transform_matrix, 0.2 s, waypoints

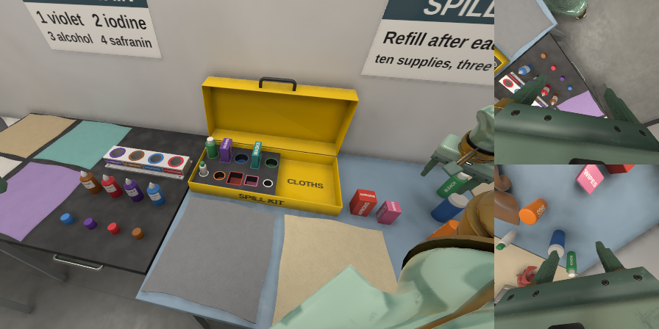R 164 -650 147, 6 -24 -97, 98 21 1, 70. L 484 226 319, 0 0 -100, 0 100 0, 110. Base. Head -31 46. Camera 120 -42 569, 59 -36 -72, -52 -85 0
right matrix: -0.201 0.978 0.056 0.164 0.949 0.209 -0.236 -0.650 -0.243 0.006 -0.970 0.147; gripper: 0.070
left matrix: -1.000 -0.001 0.000 0.484 -0.001 1.000 -0.001 0.226 0.000 -0.001 -1.000 0.319; gripper: 0.110
base: 0.000 0.000 0.000
head: -0.549 0.800

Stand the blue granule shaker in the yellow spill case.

right matrix: -0.153 0.987 0.042 0.135 0.957 0.159 -0.243 -0.675 -0.247 0.003 -0.969 0.144; gripper: 0.072
left matrix: -1.000 -0.001 0.000 0.484 -0.001 1.000 0.000 0.225 0.000 0.000 -1.000 0.319
